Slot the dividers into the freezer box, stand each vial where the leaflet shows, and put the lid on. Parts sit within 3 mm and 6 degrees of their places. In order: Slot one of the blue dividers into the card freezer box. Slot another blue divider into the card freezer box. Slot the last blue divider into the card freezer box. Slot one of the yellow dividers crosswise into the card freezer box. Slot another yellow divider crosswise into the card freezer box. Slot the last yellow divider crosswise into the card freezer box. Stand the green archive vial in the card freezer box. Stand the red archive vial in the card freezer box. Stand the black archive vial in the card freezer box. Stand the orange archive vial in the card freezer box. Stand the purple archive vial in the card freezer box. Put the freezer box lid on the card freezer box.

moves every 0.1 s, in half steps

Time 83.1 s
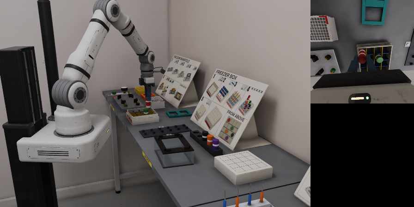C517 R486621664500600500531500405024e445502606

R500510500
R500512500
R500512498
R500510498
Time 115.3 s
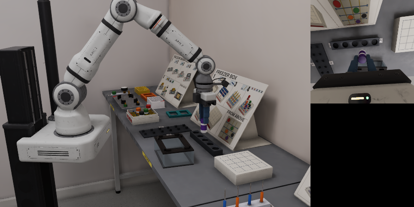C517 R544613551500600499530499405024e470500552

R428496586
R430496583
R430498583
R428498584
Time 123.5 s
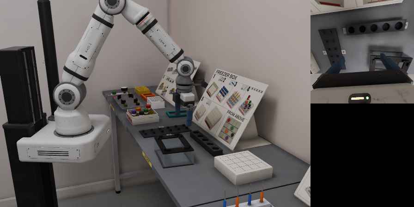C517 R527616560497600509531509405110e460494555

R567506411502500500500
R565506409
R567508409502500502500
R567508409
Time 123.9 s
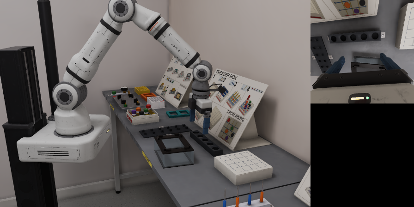C517 R541617541496599511531511406110e471502546

R567510411502498500500
R565510409
R565512409502500500500
R565514409
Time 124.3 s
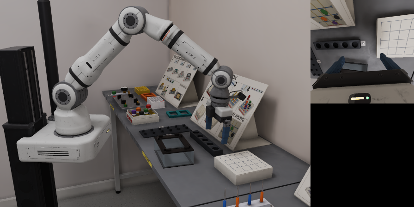C517 R555619522496599512532513406110e481513536

R567516411502500500500
R565516411502500500500
R565516411502500500500
R564516413502500500500
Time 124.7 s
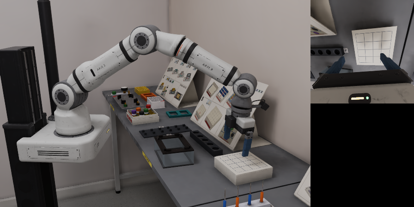C517 R567622506495599514532515406110e491530525

R554520429
R538526449500500500500
R521522473
R507516491
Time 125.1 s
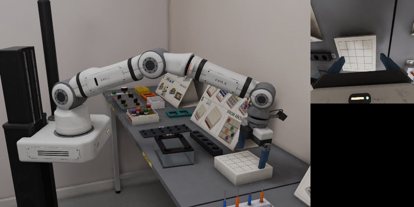C517 R577627492494599515532516407110e497548518

R500508498
hold
hold
hold
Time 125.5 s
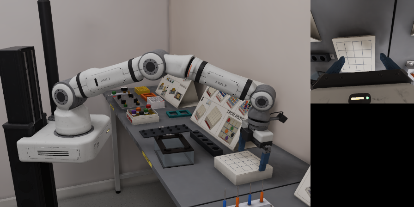C517 R577628492495599515532516407110e497548518

hold
hold
R492504503
R483510506
R483520508
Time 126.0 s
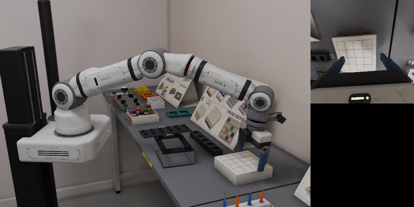C517 R576629492495599515532516407110e496546518

R487528510
R493530511
R495524509
R497516504
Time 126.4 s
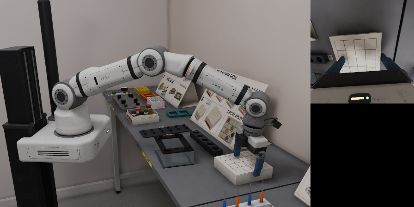C517 R574634494495599515532515407110e496545519

R498512502
R500510502
hold
hold
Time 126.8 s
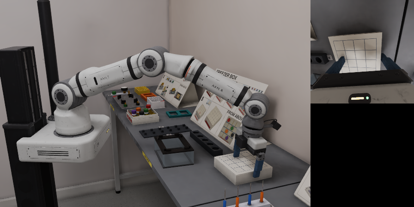C517 R574635494495599515532516407110e497545519

R498510502498500500495
R499510504496500499500
hold
R499508504494500499495
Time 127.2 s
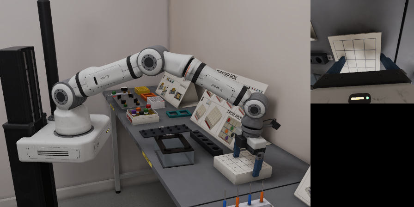C517 R574635495495599515532515407107e496545519

R499504504490500497500
R499500506483500496493
R497494508477500493500
R497488510473500491497
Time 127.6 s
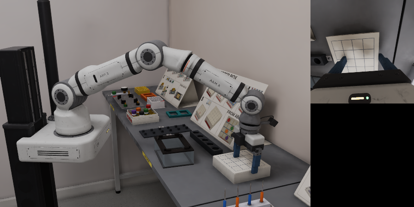C517 R573634495498600506532506406098e495539522

R496480513468500490500
R496476513464500488495
R496470515462500489500
R492470517462500489497
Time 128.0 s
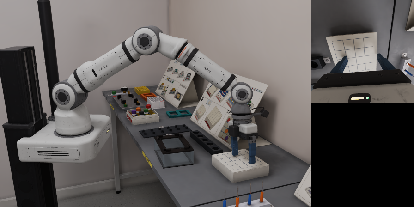C517 R573629498506598483532482407092e491527531

R492472519464500488500
R493472521464500488495
R493474523464500488500
R493476525464500488495
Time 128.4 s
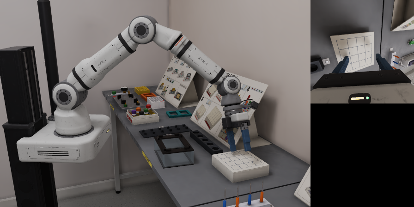C517 R571624502514590458529456415084e487519541

R493478525466500488500
R491478523466500488494
R491480523468500490500
R491482523471500492494
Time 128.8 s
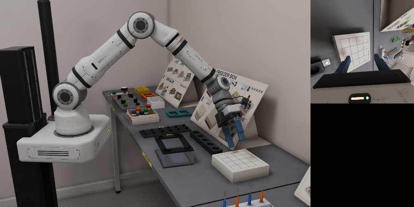C517 R569619508521576438525435428073e486515549

R493484523473500491500
R495486523475500491496
R494490519481500492500
R494492515485500496500
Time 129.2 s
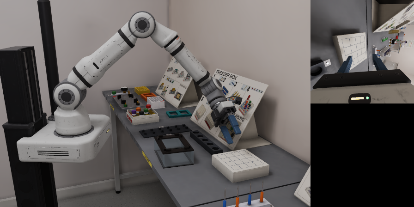C517 R568617512525563426520422440063e486515555

R494492515
R494492517
R492490519508500503500
R491492523519500506500
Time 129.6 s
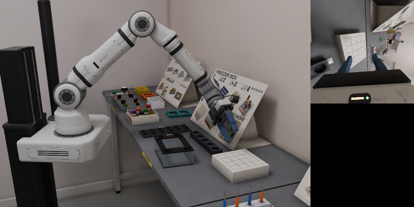C517 R567615515526561425520420443063e485514557

R488490530530500510500
R488492534534500512500
R488490536536500512500
R488492534538502513500
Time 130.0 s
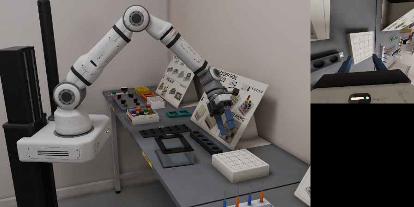C517 R564613523520578441526438426063e480509556

R490492532538502513500
R491492527538500511500
R491492525536500512500
R493494521532500510500
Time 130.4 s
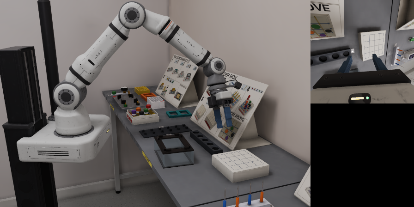C517 R562611529512593464530462412063e477506553

R496496515523500507500
R497498508515500504500
hold
R498500502502500502500
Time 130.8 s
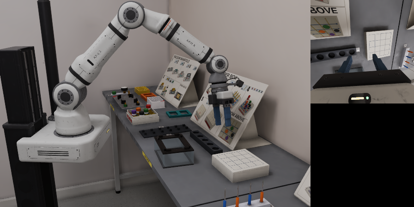C517 R561611531509597475531474409063e477506551

hold
hold
R501502492502500502540
R506506481506500501540
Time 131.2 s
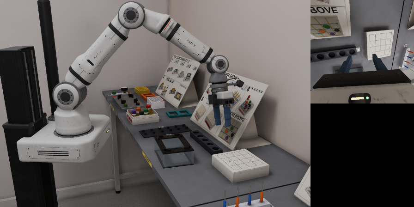C517 R561611531508597476532475409063e477507550

R512514466512500502540
R516520452517500504540
R520524435521502507532
R525528424525502509500
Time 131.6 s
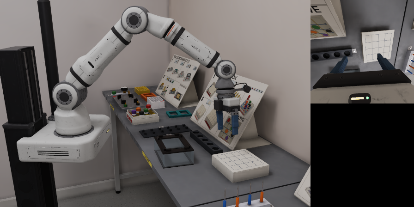C517 R565615521504599487532486406096e482512543

R528532418527500509500
R528532418527500509500
R525528424525500509500
R520526435523500507500
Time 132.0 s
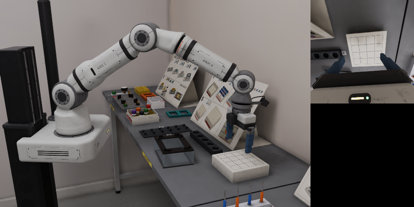C517 R570621504497600506532507406110e490527528

R514528454517502504500
R510530470508502503500
R504524487
R501516496
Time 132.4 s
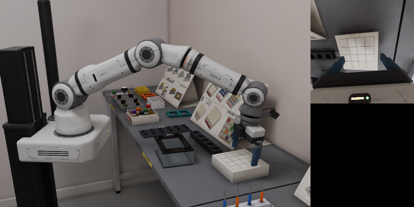C517 R573627497494599515531516406110e494539521

hold
hold
R500500500
hold
R500500500502500500500
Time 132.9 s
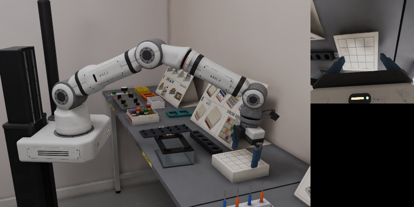C517 R573628497495599514531515406110e494539521

hold
hold
R500514500
R500528500
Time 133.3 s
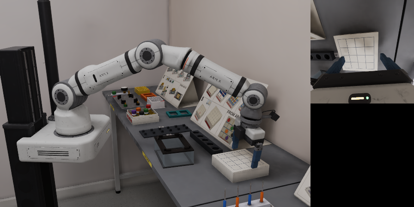C517 R573629497495599515531516406110e495540521

R499534504
R495530511
R495522511
R499516504
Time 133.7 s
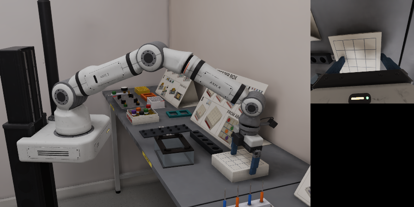C517 R572635498495599515531516406110e496541521

hold
R500508500
hold
hold
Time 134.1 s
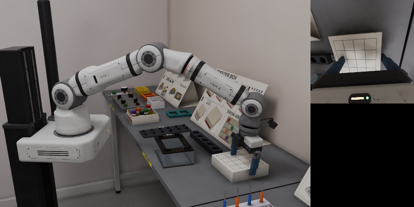C517 R572636498495599516531517406110e496542521

R502506488
R507506477
R512506466
R512506464
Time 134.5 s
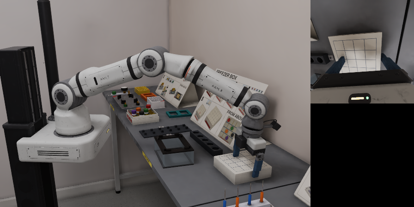C517 R574636494494598517531517407110e497545519

R508506469496500499500
R505508477496500499495
R503514490494500499500
R500518498492500499500
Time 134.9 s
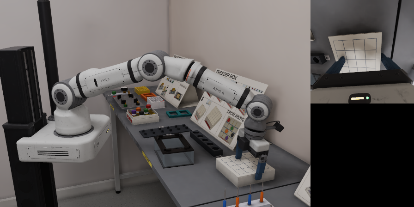C517 R575635491495599516531517406109e497549517

R500518500492500497500
R500516500490500497500
R500512502484500498490
R499506504479498495500
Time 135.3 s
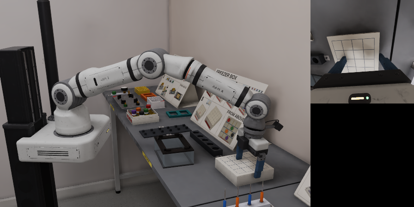C517 R575635491496599514531514406099e497547518

R497500508473498491500
R495494511469500492497
R496486513465500490500
R494484517460500489494
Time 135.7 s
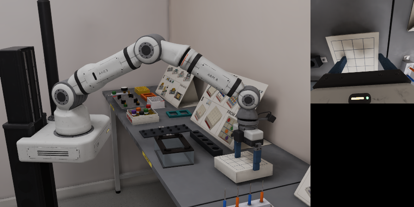C517 R574631493503600493532492405097e494535524

R492482519460500489500
R492482519460500489494
R493484521460500489500
R493484523460500489492
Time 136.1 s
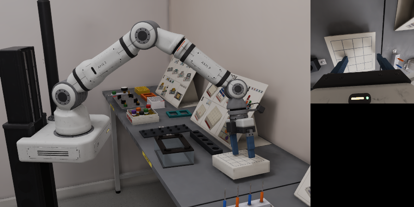C517 R572627497511594468530466411085e490524534

R495480523462500489500
R493472521464500488495
R491474523464500488500
R491478525466500488494
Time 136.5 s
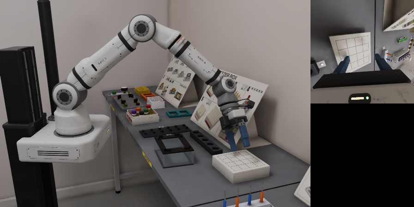C517 R571622502518581445526442423075e487518543

R491480527468500490500
R493480525471500492494
R493482523473500491500
R493486521475500491496
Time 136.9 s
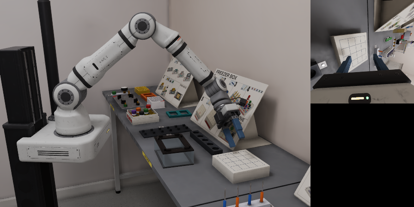C517 R569618508523567430521426436063e486516551

R492488519479500493500
R494492517485500496500
R494492515
R494492515
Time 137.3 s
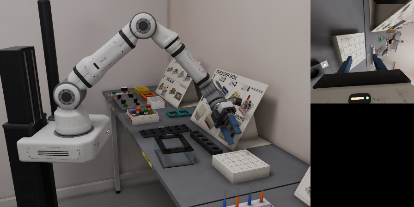C517 R568616511525560424519420443063e487516555

R492492519508500503500
R491494525519500508500
R489492528530500510500
R488490532534500512500
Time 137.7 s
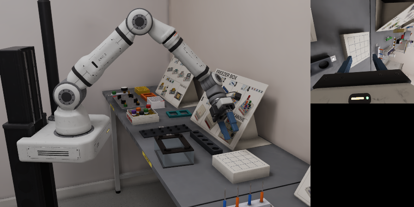C517 R566615516522572434523431432063e483513555

R488492534536500512500
R488492536538500511500
R490492532538502511500
R491492527538502511500
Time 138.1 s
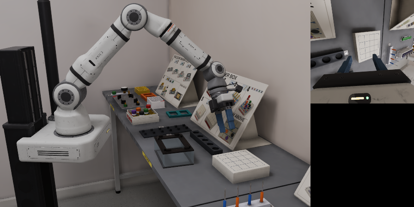C517 R564613523515588455528453416063e479508553

R491494525536500512500
R493494521532500510500
R494494515523500507500
R499496510515500504500
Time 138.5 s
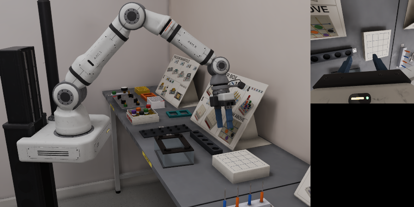C517 R563612527509596474530472409063e478507550

R499500504506500503500
hold
hold
hold
R503502492502500502540
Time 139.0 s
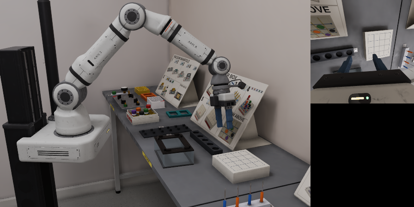C517 R562612528508597475531474408063e478508549

R506508481506500501540
R511518462512500502540
R516524448517500506540
R523532431521500507537
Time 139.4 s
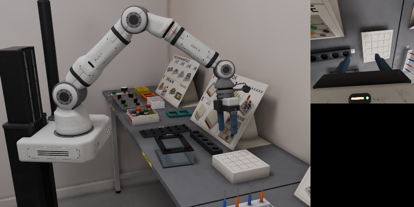C517 R565615521505598483531482407082e481512544

R526538420525500507500
R526538416527500509500
R526536418525500509500
R523534431521502507500
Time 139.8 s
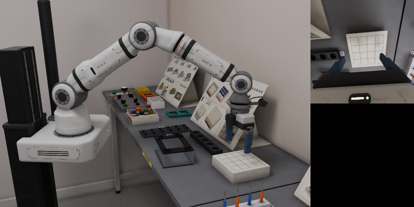C517 R570623504499600501532501405110e490526529

R517532445517502504500
R508538469510500501500
R502546488
R500542500502500500500
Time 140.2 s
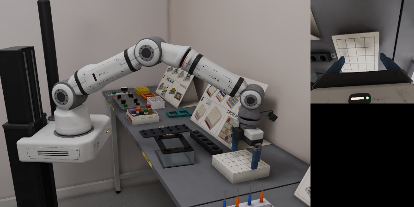C517 R573631496497599510531510406110e494538522

R500530502
R500520500
R500514500
R501514494
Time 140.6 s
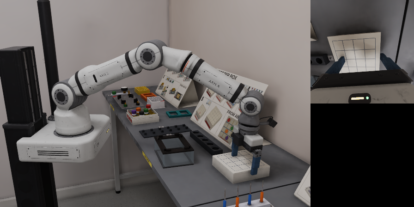C517 R573635496497599511531511406110e495540521

R504512485
R507512475496500501500
R508512469
R510512468
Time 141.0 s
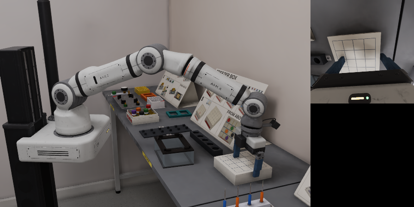C517 R574635493496599512531513406110e496544519

R510510468
R507510475
R506510481
hold
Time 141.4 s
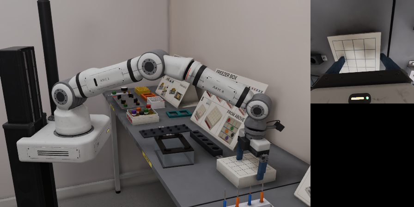C517 R575635488496599512531513406110e497548517

hold
hold
R501510496496500499493
hold
hold
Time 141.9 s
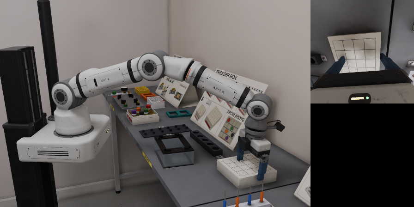C517 R576635488497599512531513406107e497549517

R499512496
R500512498
hold
hold
R498514500492500499495
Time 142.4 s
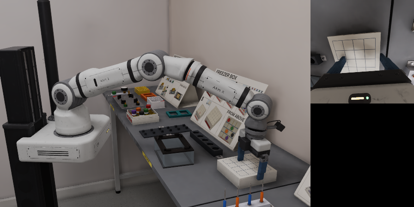C517 R576635488497599512531512406104e497548517

R498516502490500499500
R497516504490500499500
R497516506490498499500
R497514508486498498490
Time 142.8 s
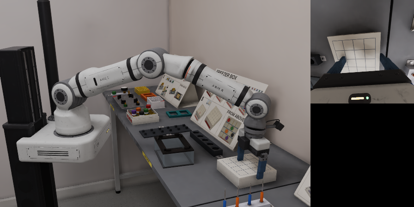C517 R575635488497599510531510406103e496546518

R497510510481498496500
R496506513479500495500
R496500513475500493500
R494492517471500492500
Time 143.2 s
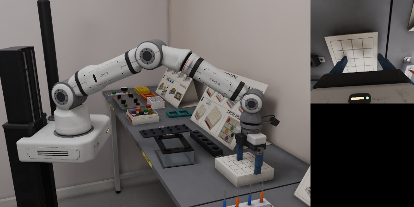C517 R575633490501600498532498405093e494538522

R493486521467500490503
R491482521466500490500
R491478521467500490500
R493478523465500490500
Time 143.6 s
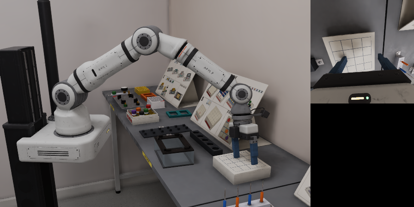C517 R573629494508597476530475408096e491527531

R493478525464500488500
R491478527466500488500
R491480525468500490500
R491482525468498490500
